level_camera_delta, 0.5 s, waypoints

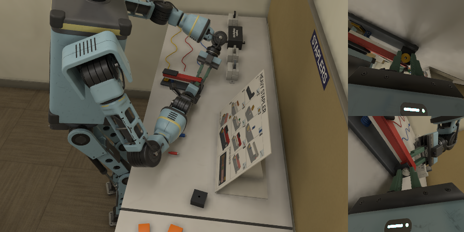R 102 1039 1199, 35 25 90, 36 -92 12, 21. L 128 1041 1264, -43 65 -63, 90 25 -35, 24. Base. Camera 1087, 0 72 70, 100 0 0

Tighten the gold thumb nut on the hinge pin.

R500501500537528602480 L500501500473500434476 B500500500
